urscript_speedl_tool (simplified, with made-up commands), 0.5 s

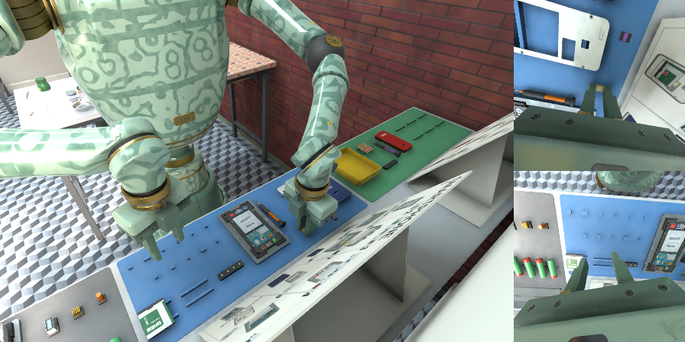R -169 436 314, 0 100 0, 60 1 80, 42. L 105 530 421, 0 100 0, 60 0 -80, 15. Base. Camera 542, -1 64 76, 100 1 0

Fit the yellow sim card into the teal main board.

right: speedl(in_tool([0.000, 0.000, 0.000, 0.00, 0.00, 0.00]), a=5)
right: rq_move(157)
left: speedl(in_tool([0.000, -0.001, -0.011, 0.00, 0.00, 0.01]), a=5)
left: rq_move(221)
set_base([0.000, 0.000, 0.000])
